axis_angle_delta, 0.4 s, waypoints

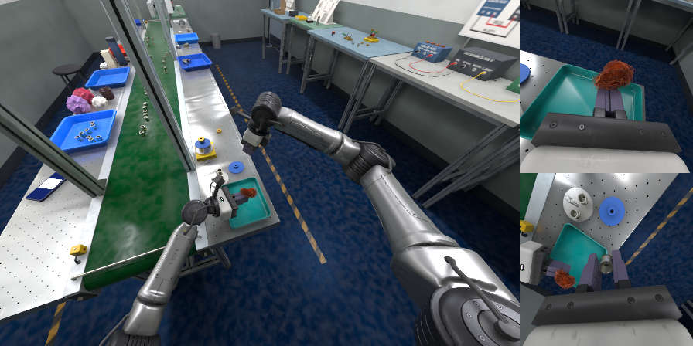R 610 -307 173, 30 16 -94, 45 -89 0, 21. L 510 -206 70, -13 -96 -26, -99 14 0, 0. Base. Head -38 50. Camera 221 -47 591, 51 -40 -77, -62 -79 0

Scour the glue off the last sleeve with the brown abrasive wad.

right position: 0.0 0.0 0.0; rotation: 0.96 -0.01 0.26 0.5; gripper: 0.0
left position: -0.5 0.5 -2.7; rotation: 0.99 -0.13 0.00 18.1; gripper: 0.0
base: 0.0 0.0 0.0
head: 0.7 -0.1
